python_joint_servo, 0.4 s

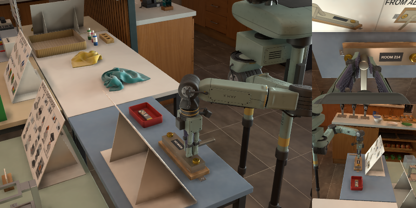R joints -95 101 77 122 74 95 142, 558 208 878, 0 1 -100, 15 -99 -1, 22. Torso joints 588. Base. Camera 951 1171 1621, -24 -85 -47, -95 29 -4
arm.servo_j([-1.653, 1.762, 1.345, 2.132, 1.290, 1.662, 2.482])
arm.gripper.move(0.022)
torso.move(0.588)
base.move(0.000, 0.000, 0.000)

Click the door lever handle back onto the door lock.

arm.servo_j([-1.656, 1.766, 1.330, 2.130, 1.279, 1.667, 2.483])
arm.gripper.move(0.013)
